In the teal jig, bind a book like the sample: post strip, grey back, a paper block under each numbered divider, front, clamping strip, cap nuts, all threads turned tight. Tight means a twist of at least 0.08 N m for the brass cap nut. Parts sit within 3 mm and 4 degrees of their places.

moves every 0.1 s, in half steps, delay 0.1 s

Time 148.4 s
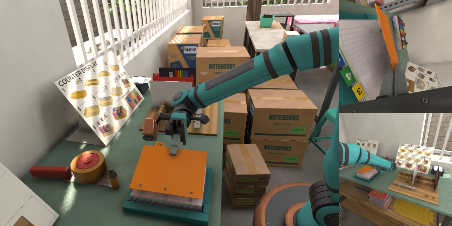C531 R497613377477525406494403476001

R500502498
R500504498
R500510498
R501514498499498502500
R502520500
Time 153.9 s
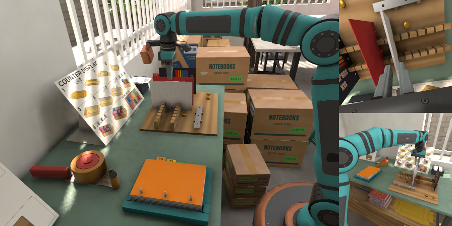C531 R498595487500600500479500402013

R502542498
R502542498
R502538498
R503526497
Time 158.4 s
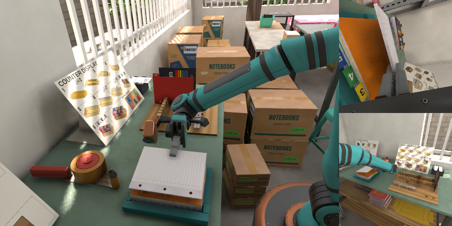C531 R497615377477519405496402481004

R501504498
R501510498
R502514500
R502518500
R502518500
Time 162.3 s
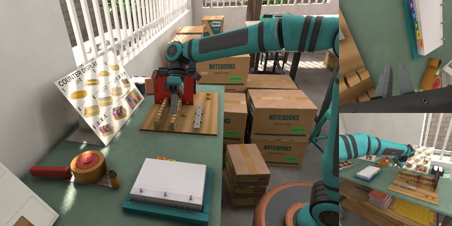C531 R500608435487581443482442421013

R505458647539498491500
R505458647539498491500
R505458647539498491500
R506456646539500493500
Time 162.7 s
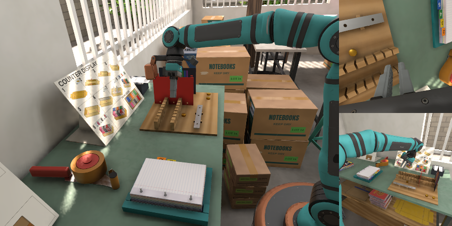C531 R500601460492593463480462410013

R506456646539498491500
R506456646539498491500
R505460642537498492500
R503472628533498493500
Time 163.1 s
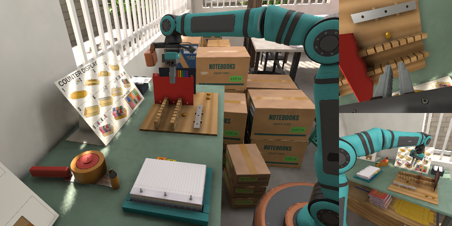C531 R501596480496598480479479404013

R505482609529500494500
R503498581523500495500
R502508555
R500512531510498498500
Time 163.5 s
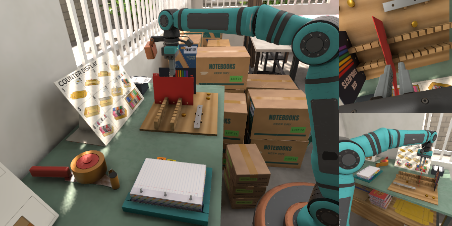C531 R501593497499600494479494402013

hold
hold
hold
hold
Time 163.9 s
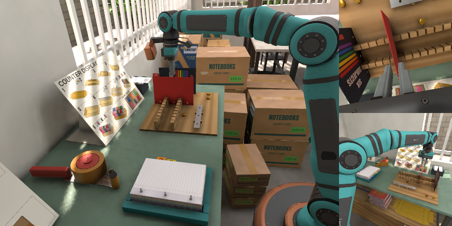C531 R501595500500600497480497402013

R504510497
R504522497
R504534497
R504540497
R502542498
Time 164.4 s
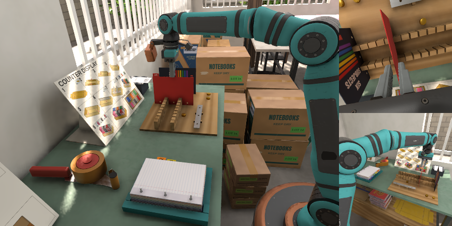C531 R501598500500600497480497402013

R502538498
R502526498
hold
hold
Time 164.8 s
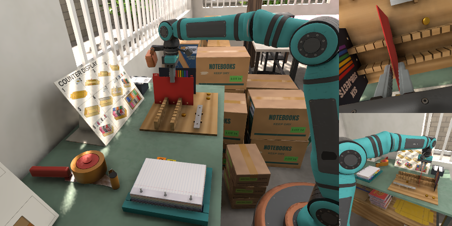C531 R501604500500600497480497402013

R504498497500500502487
hold
hold
hold
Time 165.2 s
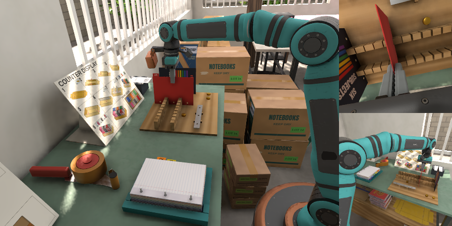C531 R501605500499600497480497402001

R502494500
R502480500500500500500
R502460498
R501434496
R501414487498500500500
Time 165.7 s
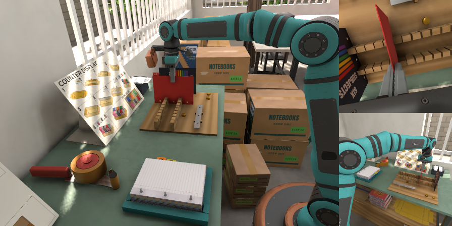C531 R501603500499600498480497402001

R502410469492500502500
R500416443484500503500
R499438408473500506500
R498462382465500507500
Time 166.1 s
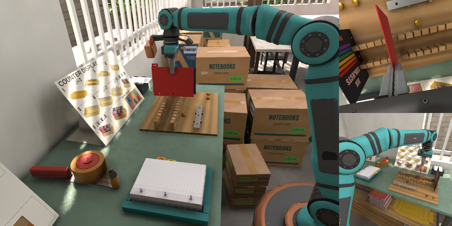C531 R501591497499600495479495402001

R497484360459500509500
R496494345455502510500
R496502337451502510500
R496504335452502512500
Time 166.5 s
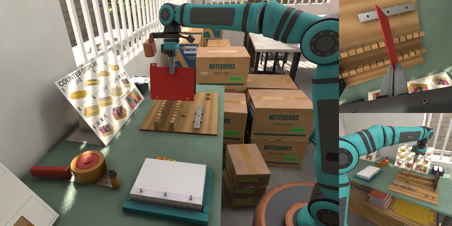C531 R500587477495597476480475405001

R497504335452502513500
R497506335451502511500
R497510337451500511500
R497518339451500511500
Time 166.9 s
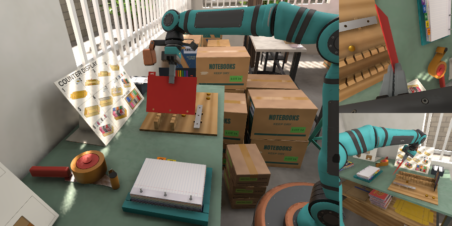C531 R499588452489587453481451415001

R498528343451500511500
R499536345453502510500
R498542349453502510500
R497546349455502510500
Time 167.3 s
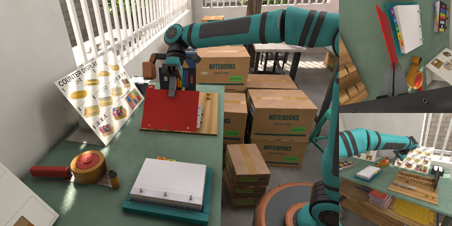C531 R498592428485572432485431430001

R497548351455502510500
R499548351455502510500
R497548353455502510500
R498548357455502510500
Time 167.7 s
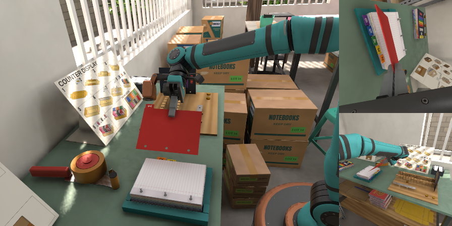C531 R498599405481553418488415448001

R499550371459502509500
R501554389465502508500
R501552416473502506500
R502548440482502504500
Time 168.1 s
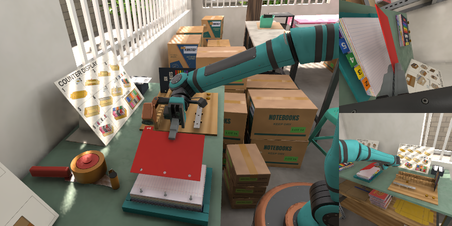C531 R497607385478533408493405468001

R502534465
R502518481494500501500
hold
hold
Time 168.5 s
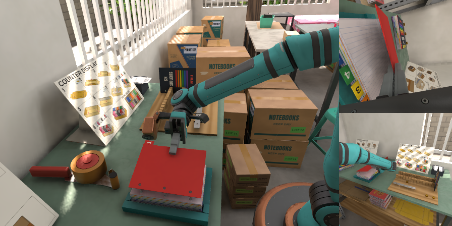C531 R497613377477525406494403476001

hold
hold
R504500499
R504504499
R504508499
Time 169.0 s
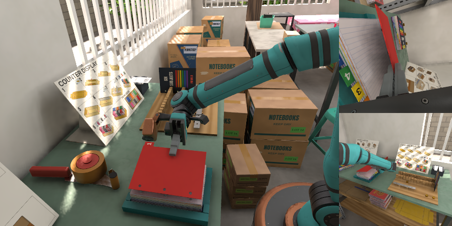C531 R497614377477524406494403477001

R503512497500498502500
R501514498
R501516498
R502514498
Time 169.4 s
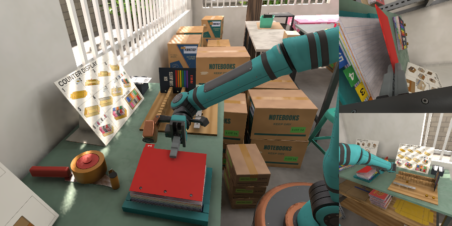C531 R497616377478524406495403476001

R504512499
R504508499
hold
hold
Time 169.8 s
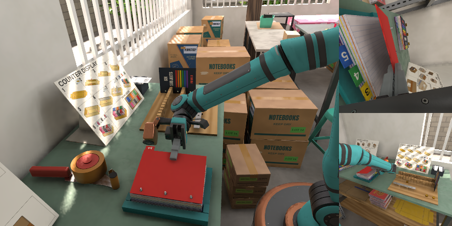C531 R497618377478524406495403476001

hold
R502498498
hold
R502498498500500500534
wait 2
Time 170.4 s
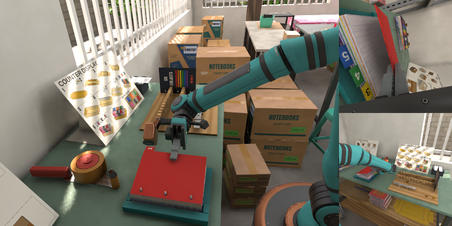C531 R497618377478524406495403476013

hold
R502498500502500500500
R503498503508500498500
R504498509514500497500
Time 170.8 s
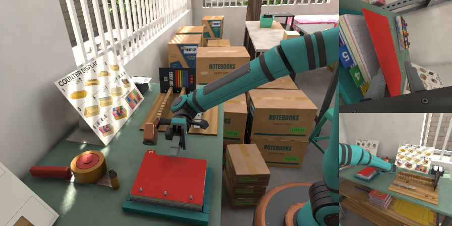C531 R497618377478524406495403476035

R506498517521500495500
R507500521527500494500
R508500525531500493500
R508502525533500492500
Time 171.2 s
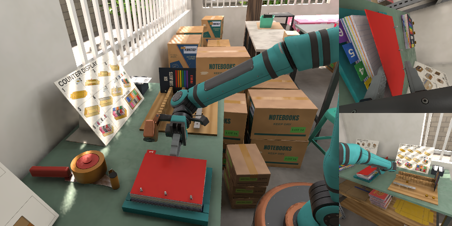C531 R498618380479535409492406466035

R507500523529500493500
R505498523525500494478
R506494536521500495500
R507490556519500496500
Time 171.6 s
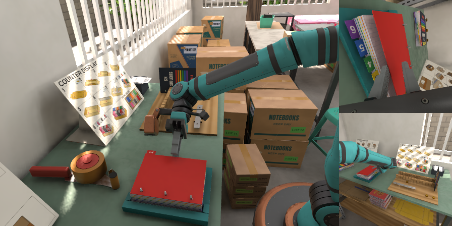C531 R499619384480549415489413452015

R507484585522500497500
R509478609524500496500
R509474629525500494500
R512472641527500494500
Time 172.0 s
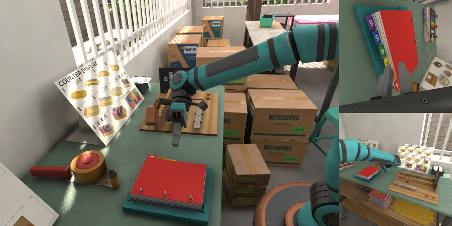C531 R499617396481559421487419442013

R511470649529500493500
R513470653531498493500
R511470655531498493500
R511470655531498493500
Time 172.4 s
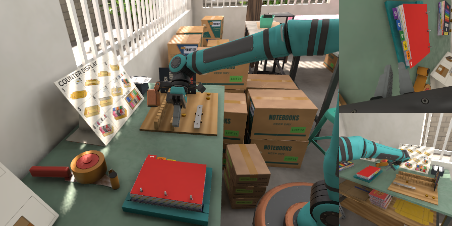C531 R501612419484571431485429431013

R512468655531500493500
R512468655531500493500
R512468655529500494500
R512468655529500493500
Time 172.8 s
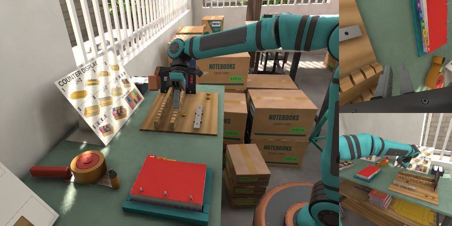C531 R502608444487581444482442420013

R512468655531498493500
R513466657531498493500
R512466655531498493500
R512466657531500493500
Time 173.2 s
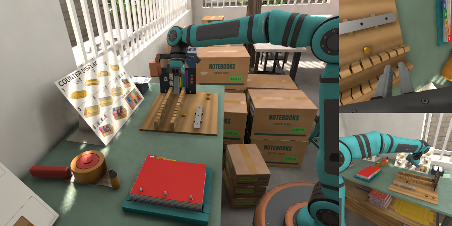C531 R504603468490590457481456412013

R512466657531500493500
R512466657531500493500
R512466657531500493500
R512466655531498493500
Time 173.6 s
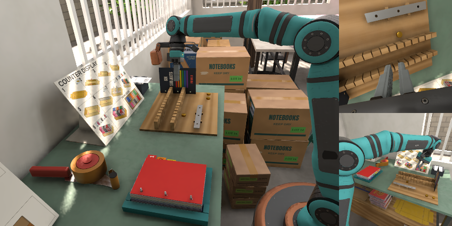C531 R506598495494596474479473406013

R512466655531498493500
R511468653529498494500
R510478639527500494500
R509490621523500495500
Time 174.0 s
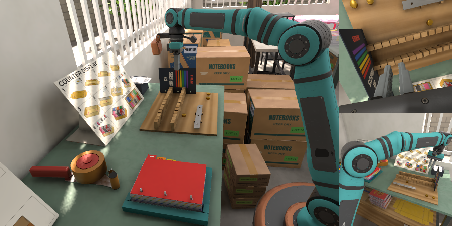C531 R507594516497599487479486403013

R507502591520500496500
R505512562514500497500
R504512536
hold
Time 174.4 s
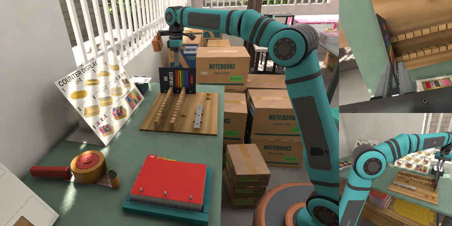C531 R508594531499600496479496402013

hold
hold
hold
R502510498
R502524498
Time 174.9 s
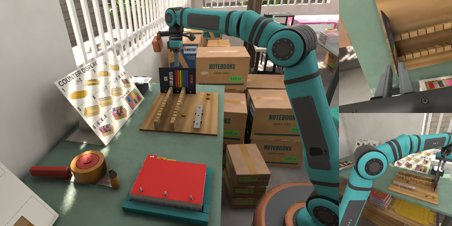C531 R508595532499600497479497402013

R502536498
R502540498
R502542498
R501538496
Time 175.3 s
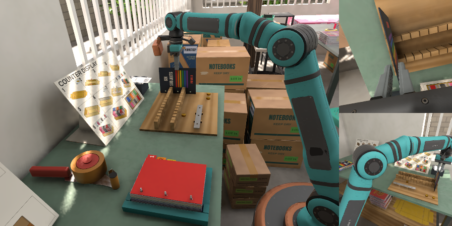C531 R508601532499600497479497402013

R502526498
hold
hold
R503498497502500500487
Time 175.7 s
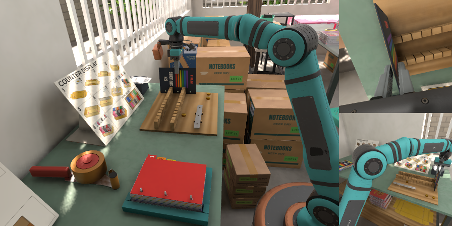C531 R508605532499600497479497402013

hold
hold
hold
R502494500
R502480500
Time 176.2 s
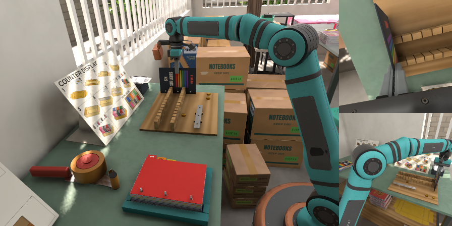C531 R508605532500600498479498402001

R502460500
R503434495
R502414489498500500500
R500410469496500501500
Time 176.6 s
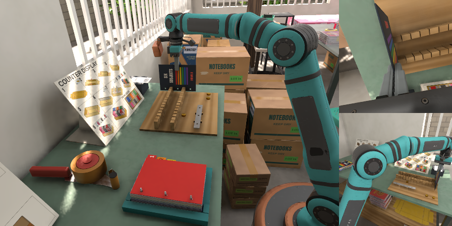C531 R508600532500600498479498402001

R498416445494500501500
R496436413490500502500
R496460386486500503500
R494482366484500503500
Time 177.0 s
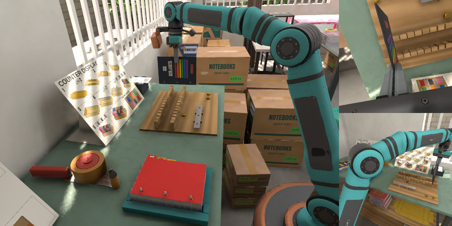C531 R507588523499600495479495402001

R493494352482500504500
R492502346481500506500
R491504344481500506500
R493504344480500504500
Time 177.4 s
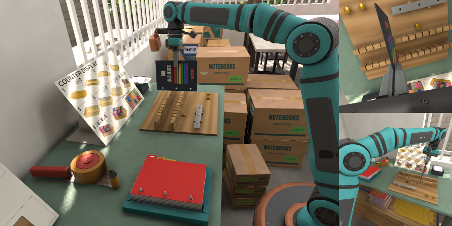C531 R506587501497599486479485403001

R493504342480500504500
R493504342480500504500
R491506342478500505500
R491508342477500505500
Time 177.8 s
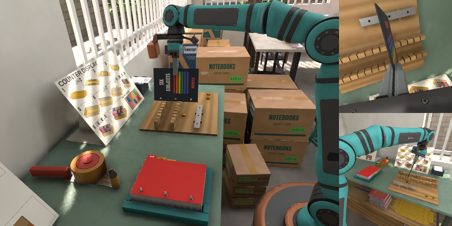C531 R504588477495597476480475405001

R491512344473500506500
R491518344467502509500
R492522346461502510500
R490528349455502512500
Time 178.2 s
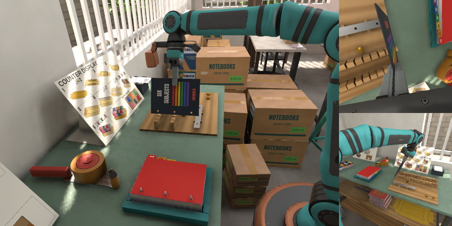C531 R502591453492592462481461410001

R490530349451500511500
R489532349449500511500
R490534351447500511500
R490532351447502511500
